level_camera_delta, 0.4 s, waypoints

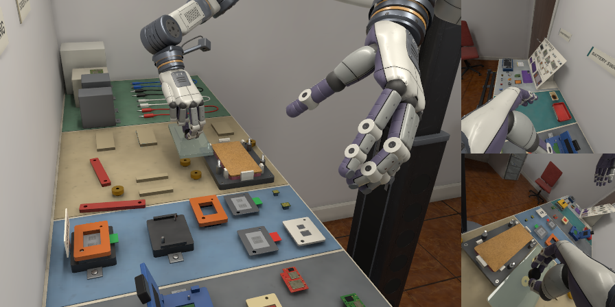R -84 392 871, -2 100 2, 54 3 -84, 17, tips 15 30 124, 24 62 125, 6 61 125, -10 43 56, -22 42 51. L 97 174 382, -70 70 -14, -33 -13 94, 96, tips 15 12 123, 21 -106 124, 4 -106 125, -13 -107 122, -28 -104 102. Base. Camera 480, 1 46 89, 100 -3 0

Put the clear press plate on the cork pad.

R590505495503500500486t501511497i498495498m500494498r500500500l501499501 L500500500501501501500 B500500500
